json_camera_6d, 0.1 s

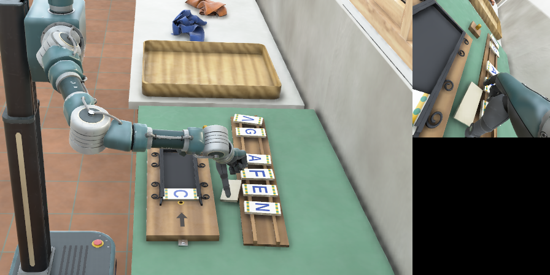R 73 127 1731, 22 86 47, 20 -51 84, 71, tips 15 -12 123, 15 105 124, 6 43 74, -10 41 66, -21 39 59. Base. Camera 1029, 6 -86 -51
{"arm": {"position": [0.073, 0.127, 1.731], "rotation": [-0.954, 0.089, 0.287, 0.203, -0.511, 0.835], "gripper": 0.071, "thumb": [0.015, -0.012, 0.123], "index": [0.015, 0.105, 0.124], "middle": [0.006, 0.043, 0.074], "ring": [-0.010, 0.041, 0.066], "little": [-0.021, 0.039, 0.059]}, "base": [0.000, 0.000, 0.000]}

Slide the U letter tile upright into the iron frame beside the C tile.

{"arm": {"position": [0.072, 0.132, 1.738], "rotation": [-0.957, 0.092, 0.275, 0.191, -0.517, 0.835], "gripper": 0.072, "thumb": [0.015, -0.013, 0.122], "index": [0.015, 0.106, 0.123], "middle": [0.006, 0.043, 0.073], "ring": [-0.010, 0.040, 0.065], "little": [-0.021, 0.039, 0.060]}, "base": [0.000, 0.000, 0.000]}
